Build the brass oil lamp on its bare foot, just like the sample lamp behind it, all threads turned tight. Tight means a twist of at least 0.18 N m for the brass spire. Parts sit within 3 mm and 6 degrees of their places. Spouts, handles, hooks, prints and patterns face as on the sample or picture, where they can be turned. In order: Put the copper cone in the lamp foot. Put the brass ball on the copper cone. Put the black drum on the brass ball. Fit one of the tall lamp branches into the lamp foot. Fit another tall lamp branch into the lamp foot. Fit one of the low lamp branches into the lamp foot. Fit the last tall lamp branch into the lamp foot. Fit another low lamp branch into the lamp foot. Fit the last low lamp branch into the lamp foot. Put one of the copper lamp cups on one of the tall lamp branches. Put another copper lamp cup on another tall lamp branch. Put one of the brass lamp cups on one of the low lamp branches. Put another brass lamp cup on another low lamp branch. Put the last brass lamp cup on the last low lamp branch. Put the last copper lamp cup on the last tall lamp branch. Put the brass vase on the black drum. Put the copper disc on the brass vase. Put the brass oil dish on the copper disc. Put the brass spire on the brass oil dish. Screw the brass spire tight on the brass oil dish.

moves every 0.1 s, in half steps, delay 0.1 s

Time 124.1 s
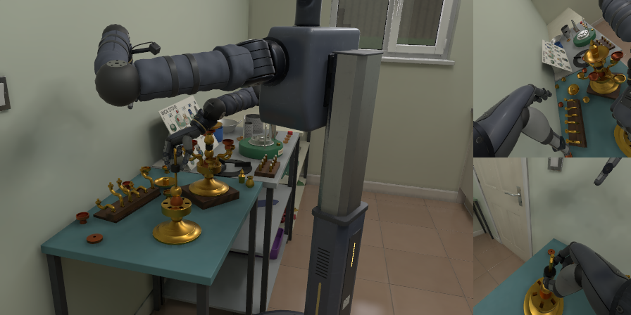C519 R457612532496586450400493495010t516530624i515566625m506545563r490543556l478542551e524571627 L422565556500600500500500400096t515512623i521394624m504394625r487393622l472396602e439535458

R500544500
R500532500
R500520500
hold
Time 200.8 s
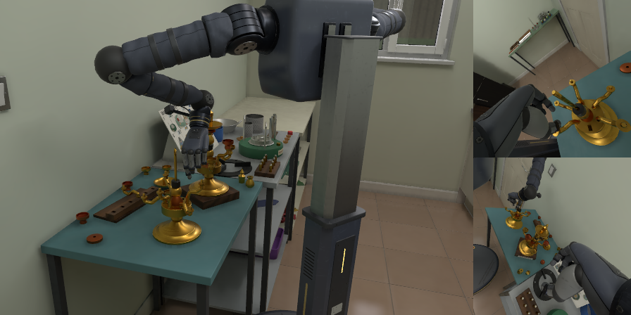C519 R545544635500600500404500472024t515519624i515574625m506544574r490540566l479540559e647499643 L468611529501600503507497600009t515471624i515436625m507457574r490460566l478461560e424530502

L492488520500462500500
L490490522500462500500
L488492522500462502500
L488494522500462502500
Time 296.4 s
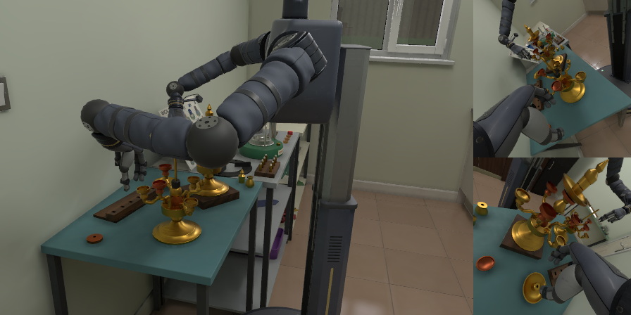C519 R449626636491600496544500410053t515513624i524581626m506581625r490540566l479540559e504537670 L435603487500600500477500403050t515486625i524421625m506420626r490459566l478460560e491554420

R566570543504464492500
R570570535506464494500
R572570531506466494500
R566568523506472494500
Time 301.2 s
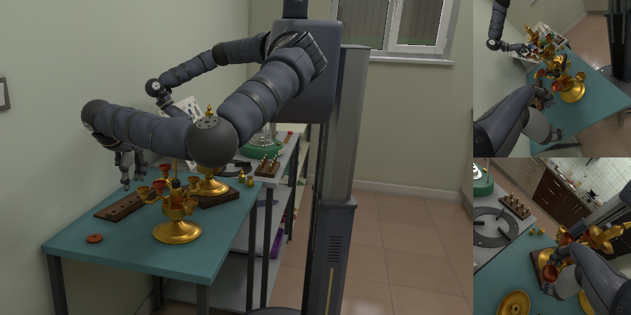C519 R447611622500600500599500487034t515521624i524569625m506571625r490542556l478542551e484534659 L435603487500600500477500403050t515486625i524421625m506420626r490459566l478460560e491554420

R471448412502468500500
R479458404500470500500e441484445
R489472398500474500500
R499482394500480500500
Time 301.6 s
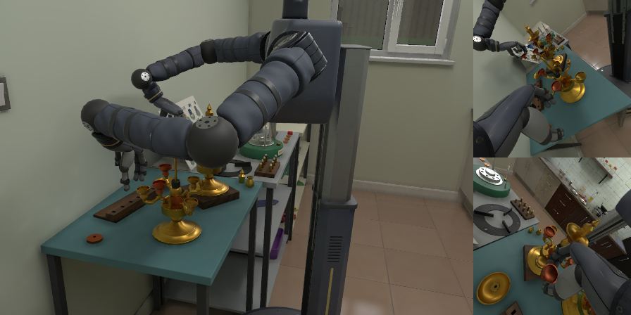C519 R442601599499600501599500511034t515521624i524569625m506571625r490542556l478542551e472532647 L435603487500600500477500403050t515486625i524421625m506420626r490459566l478460560e491554420

R511492394500482500500
R521496394500484500500
R531498396498486502500e465504442
R537500398498490502500e467506438
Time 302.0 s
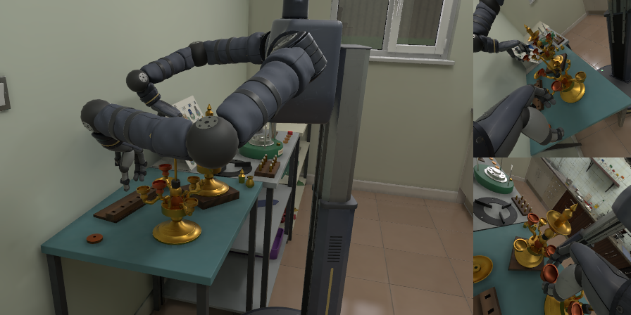C519 R447600577499600500597501523034t515521624i524569625m506571625r490542556l478542551e463534634 L435603487500600500477500403050t515486625i524421625m506420626r490459566l478460560e491554420

R543502402500490500500e471510438
R549504405500492500500e475512438
R555506407498494500500e479518436
R557508409498496500500e481516432
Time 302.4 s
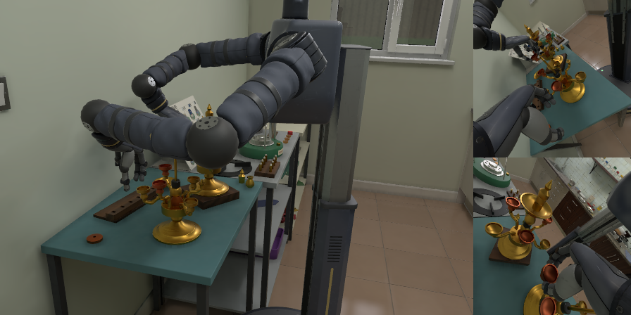C519 R458601556499600500596501528034t515521624i524569625m506571625r490542556l478542551e457536620 L435603487500600500477500403050t515486625i524421625m506420626r490459566l478460560e490554420

R561510413498496500500
R563510415498496500500
R563510419
R559512429
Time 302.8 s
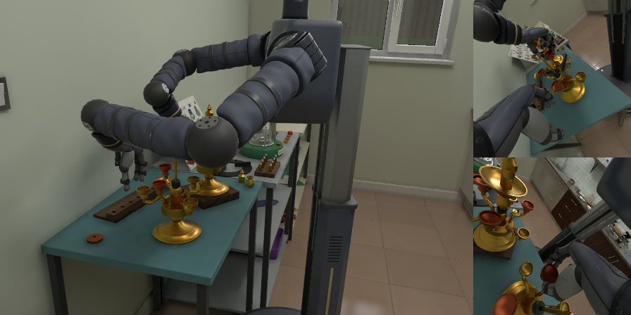C519 R470603540499600500595501530034t515521624i524569625m506571625r490542556l478542551e454541605 L435603487500600500477500403050t515486625i524421625m506420626r490459566l478460560e491554420

R545516446500500500500
R530524468e500512464
R514526486
R504526496
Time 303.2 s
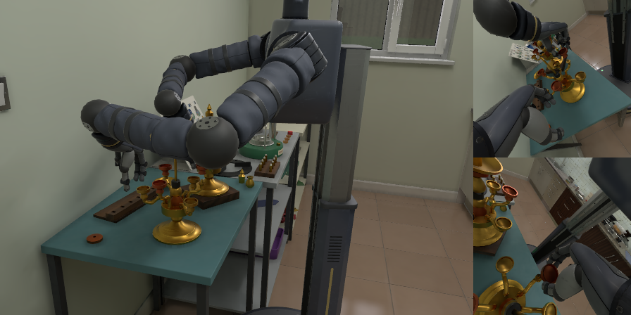C519 R477609532498600500595501530034t515521624i524569625m506571625r490542556l478542551e454544596 L435603487500600500477500403050t515486625i524421625m506420626r490459566l478460560e491554420

R500516500
hold
hold
hold
R498502502
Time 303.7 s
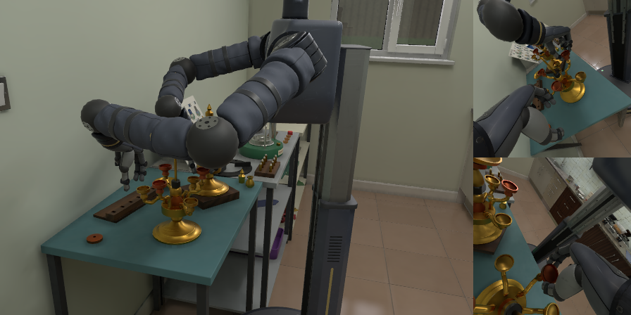C519 R477610532499600500595501530034t515521624i524569625m506571625r490542556l478542551e455545596 L435603487500600500477500403050t515486625i524421625m506420626r490459566l478460560e491554420

R496504504498500502500
R498504504
R500504502
R500508502
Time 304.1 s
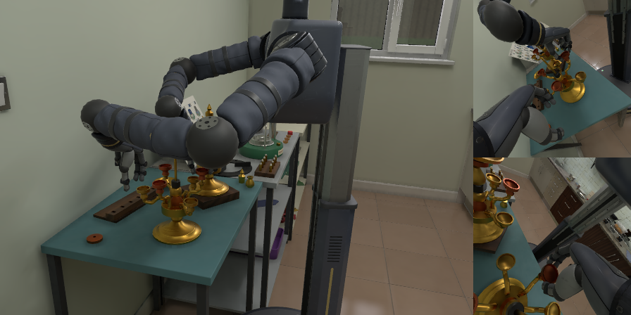C519 R477611532498600499595502530034t515521624i524569625m506571625r490542556l478542551e455546597 L435603487500600500477500403050t515486625i524421625m506420626r490459566l478460560e491554420

R500512500
R500516500
R500514500
R500508500
